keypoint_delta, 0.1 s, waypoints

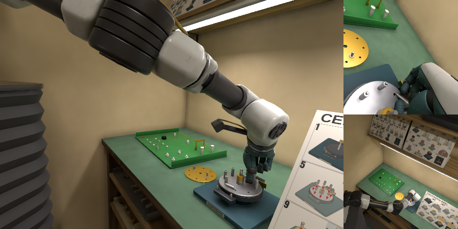R 230 278 502, 0 100 0, 39 0 92, 5, tips 18 32 106, 18 62 107, 7 43 74, -10 41 66, -22 39 60. Base. Camera 323, 1 19 98, 100 -4 0

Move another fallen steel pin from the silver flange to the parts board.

R500500500502500503498500494t500505500i501495501m500500500r500500499l500500499 B500500500
